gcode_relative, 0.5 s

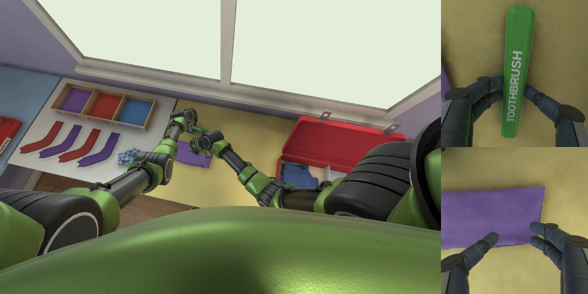R 417 64 68, 0 0 -100, -31 -95 0, 44, tips 0 -31 145, 12 30 147, -12 30 146. L 606 107 22, 0 0 -100, 90 -44 0, 24, tips 0 20 144, 12 -21 146, -12 -21 146. Base. Head -6 69. Camera 90 -5 1001, 36 -4 -93, -10 -100 0

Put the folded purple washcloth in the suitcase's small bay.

T1 G91 G1 X0.0 Y0.0 Z0.0 A0.0 B0.0 C0.0 S44.1
T2 G91 G1 X-2.3 Y7.7 Z33.7 A0.0 B0.0 C-0.7 S9.3
